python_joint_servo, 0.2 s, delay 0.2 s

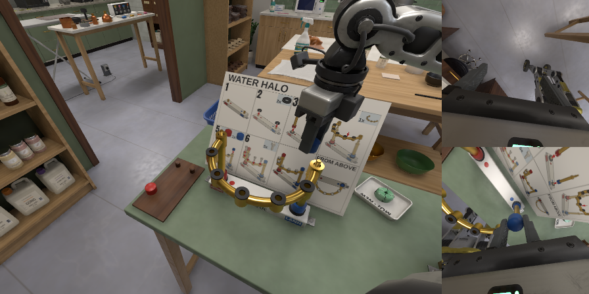R joints 101 79 -85 125 -80 101 -150, 331 -318 1087, 1 0 -100, 29 -96 0, 30. L joints 6 112 3 102 113 -94 12, 342 455 1150, 0 0 -100, 0 -100 0, 110. Torso joints 464. Base. Head -23 41. Camera 117 -33 1344, 69 -29 -66, -39 -92 0
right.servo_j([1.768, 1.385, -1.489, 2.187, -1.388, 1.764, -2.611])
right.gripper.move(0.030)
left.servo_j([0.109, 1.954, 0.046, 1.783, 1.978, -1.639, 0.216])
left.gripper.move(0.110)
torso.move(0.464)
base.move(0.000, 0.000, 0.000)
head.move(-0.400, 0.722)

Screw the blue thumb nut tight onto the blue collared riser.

right.servo_j([1.767, 1.471, -1.468, 2.264, -1.361, 1.785, -2.698])
right.gripper.move(0.000)
head.move(-0.398, 0.722)
